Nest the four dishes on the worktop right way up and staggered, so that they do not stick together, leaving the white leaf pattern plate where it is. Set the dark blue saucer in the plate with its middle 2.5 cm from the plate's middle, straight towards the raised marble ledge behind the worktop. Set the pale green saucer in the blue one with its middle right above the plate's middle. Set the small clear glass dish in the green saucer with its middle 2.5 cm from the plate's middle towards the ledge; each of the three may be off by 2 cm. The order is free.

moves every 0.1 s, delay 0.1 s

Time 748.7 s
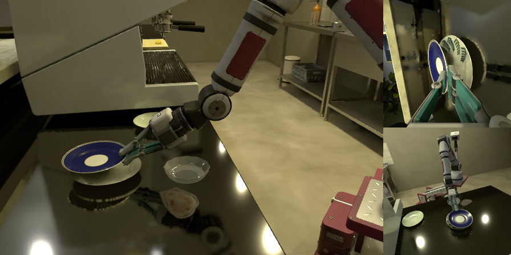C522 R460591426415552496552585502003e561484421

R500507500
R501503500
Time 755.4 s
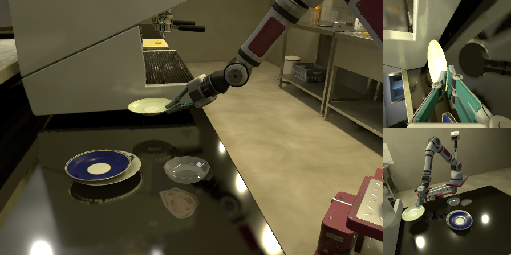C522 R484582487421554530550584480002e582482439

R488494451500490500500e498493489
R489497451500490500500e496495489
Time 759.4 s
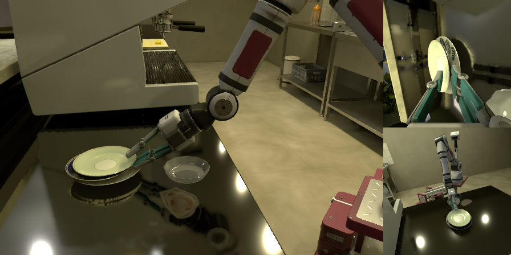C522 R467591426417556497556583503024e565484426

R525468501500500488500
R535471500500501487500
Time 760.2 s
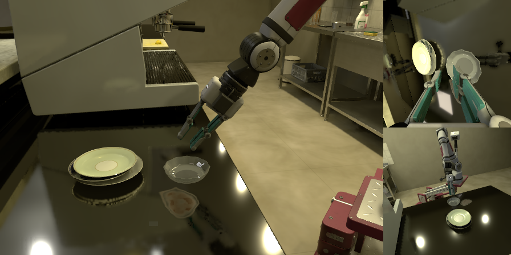C522 R502578423442582501582558497025e596465419

R540513497500502490500
R524517497500501494500
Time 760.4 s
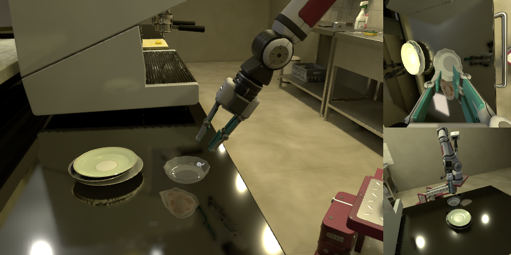C522 R512580422449586503586551496025e602463417

R509517499
R502511500
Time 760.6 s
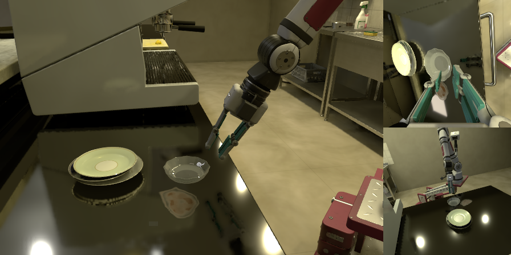C522 R516584422452588503588548495025e602462415

hold
hold
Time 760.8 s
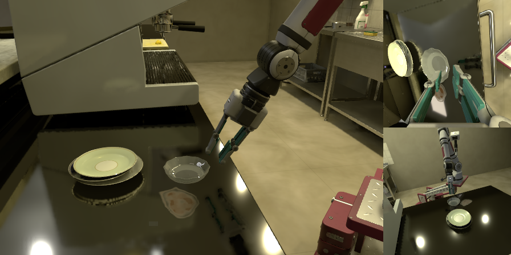C522 R516586422452588503588548495025e599463415

hold
R497506499
R493515498
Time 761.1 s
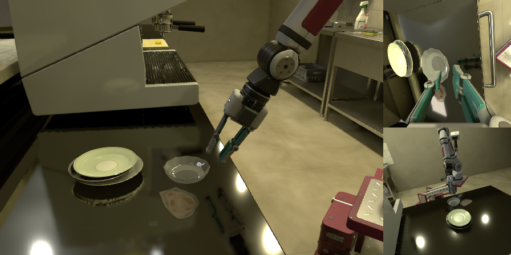C522 R516586422452588503588548495025e597463414

R491518498
R492516500500500500497
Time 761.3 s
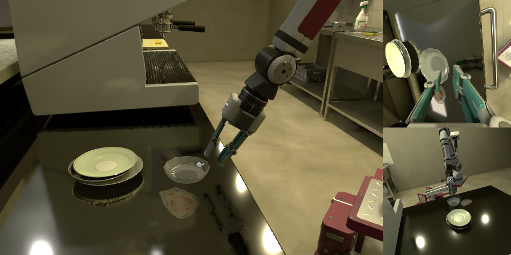C522 R514590421452588503588548495025e593463413

R494513501
R495510501
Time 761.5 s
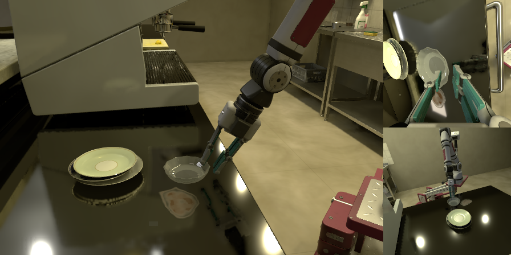C522 R512594421453588502588548495022e585466412

R497505500
hold
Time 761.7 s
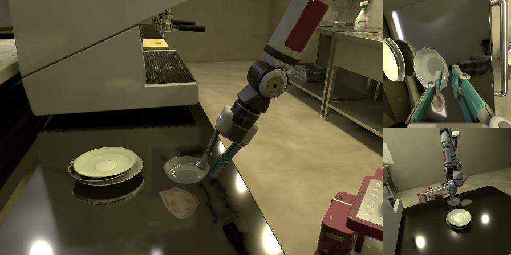C522 R511596421453588502588548495022e584466412

hold
R501498501500500500478
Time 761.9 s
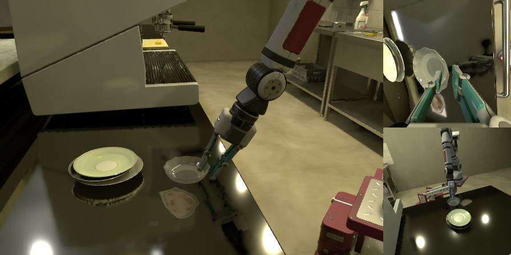C522 R511597421452588503588548495022e583466411

hold
hold
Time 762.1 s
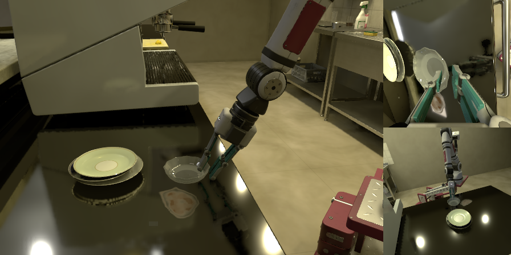C522 R511597421453588503588548495017e583466411

hold
hold
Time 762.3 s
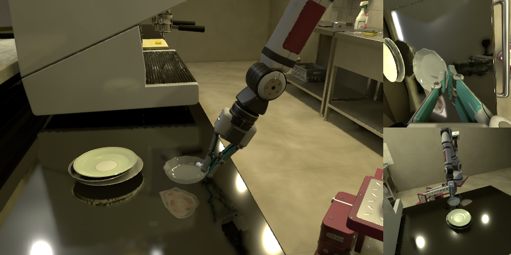C522 R511597421453588503588548495004e583466411

hold
R501499500
R501497500
R501486500
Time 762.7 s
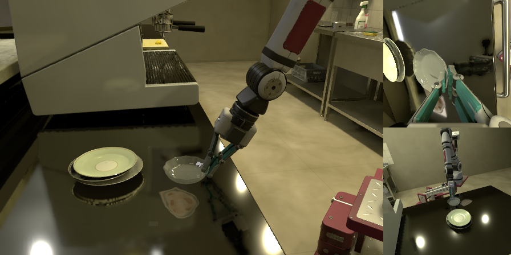C522 R511597421452588502588548495003e583466411

R500474500
R496465501e534493512
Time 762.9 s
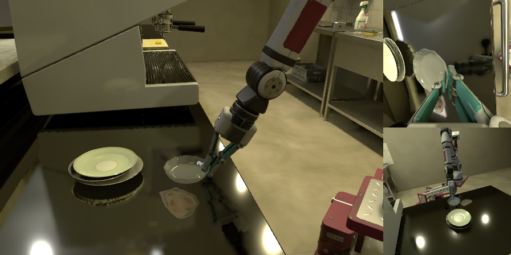C522 R511593421453588503588547495003e589465413

R492462501e531495512
R479467501499498501500e515500512
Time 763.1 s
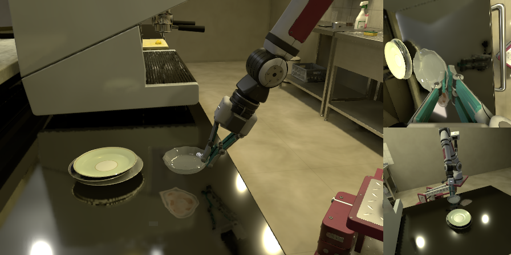C522 R509586421453588503588547495003e595464415

R461477502499497502500e491508515
R448488502500497502500e474515518
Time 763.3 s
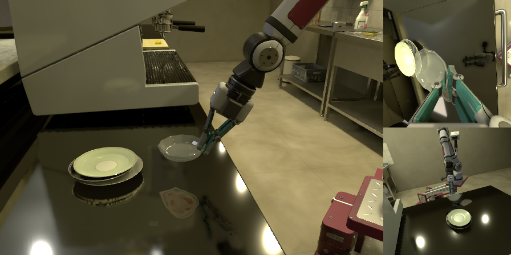C522 R504580422452588502588548496003e594465418

R446493503500498502500e467518517
R445497503500497503500
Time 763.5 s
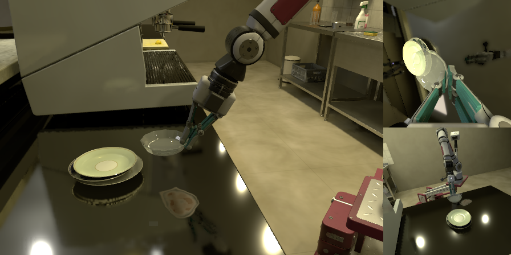C522 R492578422452588501588548498003e587469423

R445501503500497503500
R446504503501497503500
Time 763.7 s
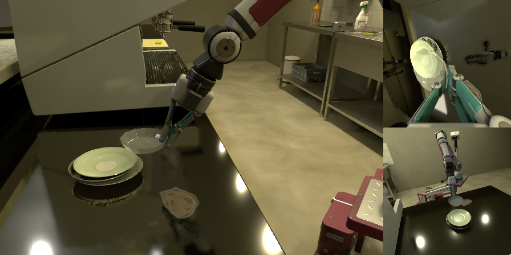C522 R483578423451587499587549499003e583472425

R447506503501498503500
R456506503500498503500
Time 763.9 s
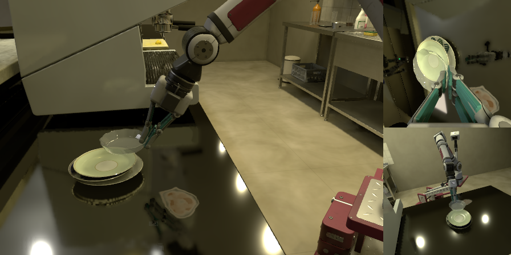C522 R468579424450586498586550502003e571481429

R468505502
R481502501500499502500
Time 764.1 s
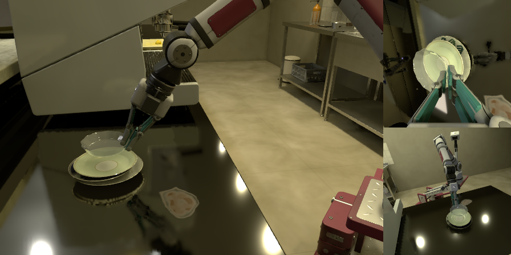C522 R459581425449586497586551503003e566486430

hold
hold
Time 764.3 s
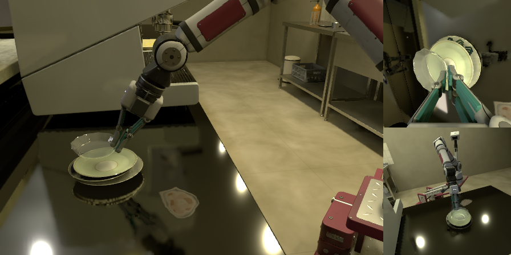C522 R455582425448585497585552504003e564487431

hold
hold
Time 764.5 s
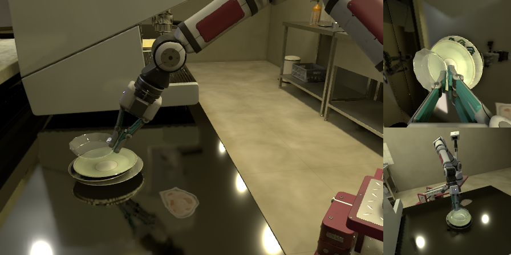C522 R455582425448585497585552504003e564487431

R501508500501500501500
R502518500
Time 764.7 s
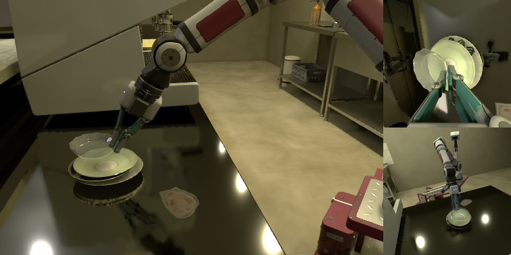C522 R455582425448585497585552504003e563487430

R502519500
R502513501
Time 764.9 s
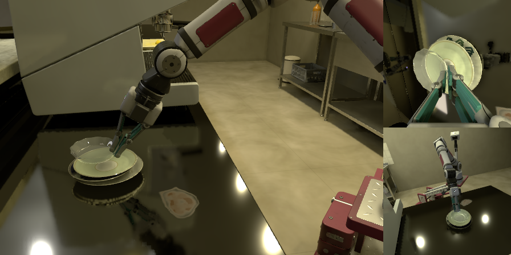C522 R456586425447585498585553504003e562488430

R501506500
R501501500500500500516
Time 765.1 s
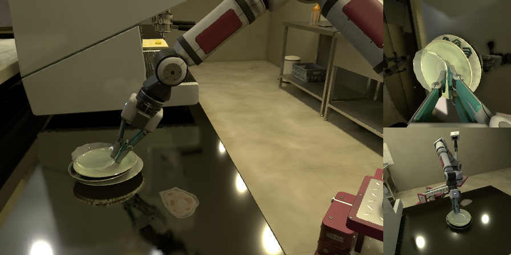C522 R456590425447585498585553504003e561489430

hold
hold
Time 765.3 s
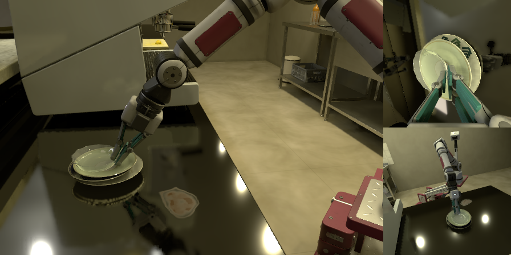C522 R456591425447585498585553504007e561489430

hold
hold
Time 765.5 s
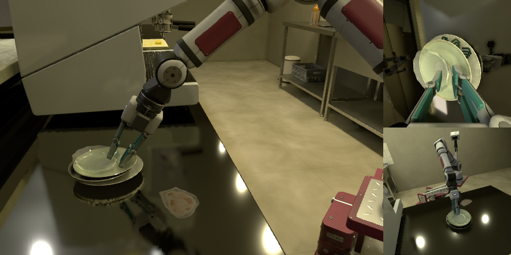C522 R456591425447585498585553504022e561489430

hold
R508489500500500500505
R515478501500500500525
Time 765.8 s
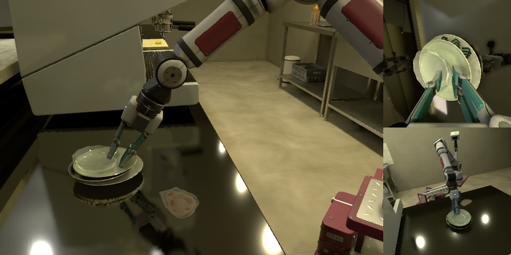C522 R456591425447585498585553504022e561489430

R523468502
R530463502500500500534
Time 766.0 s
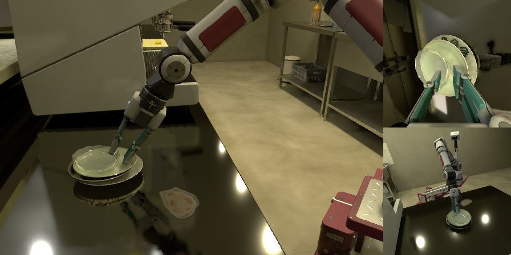C522 R460585425447585498585553504045e567483430

R534459502
R533461502500500500522
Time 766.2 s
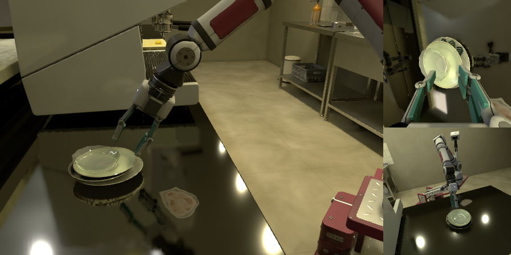C522 R466577426447585499585553504068e576477429

R527469502
R519478501
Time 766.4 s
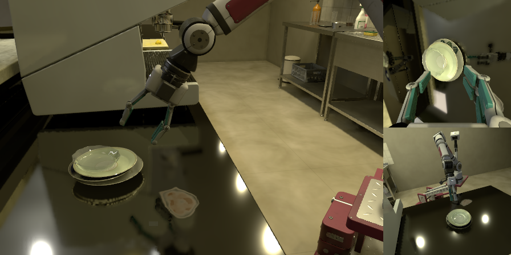C522 R473569426447585499585553504080e584473427

R510488500
hold
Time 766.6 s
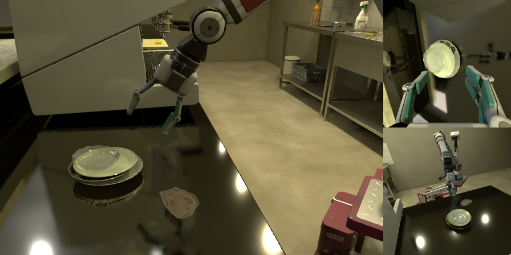C522 R476565426447585499585553504080e586471427

hold
hold
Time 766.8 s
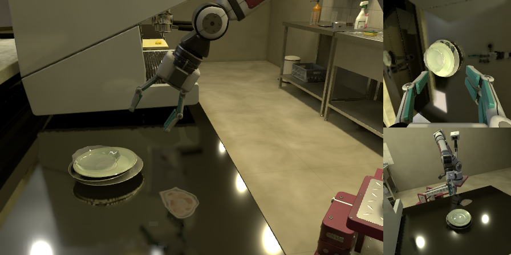C522 R477565426447585499585553504080e586471427

hold
hold
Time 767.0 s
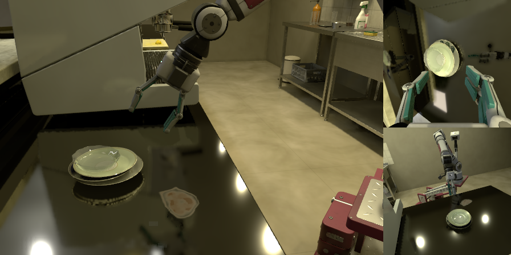C522 R477565426447585498585553504080e586472427

hold
hold
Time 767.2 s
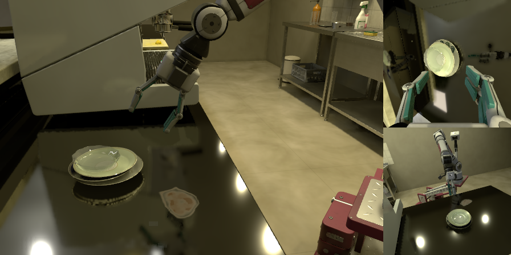C522 R476565426447585498585553504080e586472427

hold
hold
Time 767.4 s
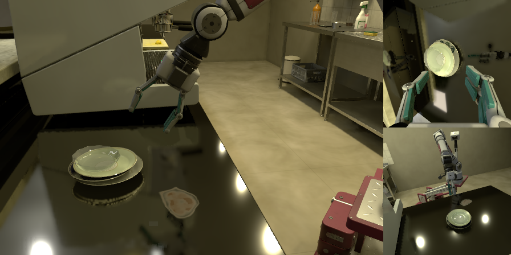C522 R476565426447585498585553504080e586472427

hold
hold
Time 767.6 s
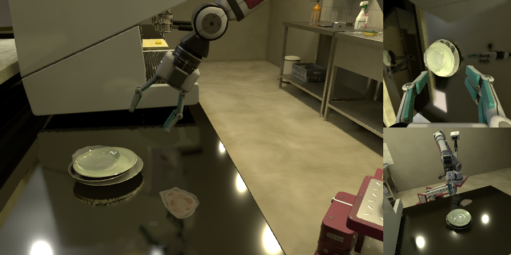C522 R476565426447585498585553504080e586472427

done
